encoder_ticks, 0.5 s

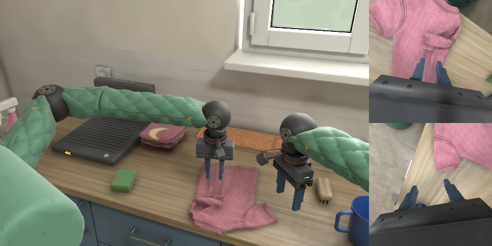R joints 125 60 -114 118 -73 88 -79, 659 -320 121, 0 0 -100, 74 67 0, 66. L joints 106 21 -95 101 -76 88 -86, 712 -88 94, 0 0 -100, -26 97 0, 28. Torso joints 511. Camera -114 -372 744, 80 37 -47, 41 -91 -2
3472,2734,747,3386,1220,3053,1151,66,3250,2283,968,3193,1181,3045,1070,28,511

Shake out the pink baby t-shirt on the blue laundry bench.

3483,2741,728,3387,1218,3045,1358,70,3236,2257,952,3229,1165,3013,1128,28,512
